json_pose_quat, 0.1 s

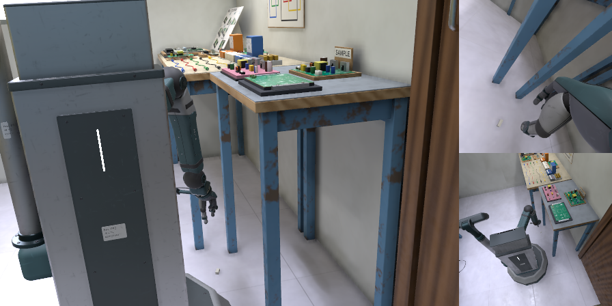R 474 -305 272, 0 1 -100, 79 -62 -1, 28, tips 15 18 124, 15 76 125, 6 44 75. Base. Camera -927 -64 993, 92 -22 -31, -25 -97 -6
{"arm": {"position": [0.474, -0.305, 0.272], "rotation": [0.003, -0.900, -0.437, 0.000], "gripper": 0.028, "thumb": [0.015, 0.018, 0.124], "index": [0.015, 0.076, 0.125], "middle": [0.006, 0.044, 0.075]}, "base": [0.000, 0.000, 0.000]}

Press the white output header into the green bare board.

{"arm": {"position": [0.483, -0.311, 0.217], "rotation": [0.001, -0.900, -0.436, 0.000], "gripper": 0.027, "index": [0.015, 0.077, 0.125]}}
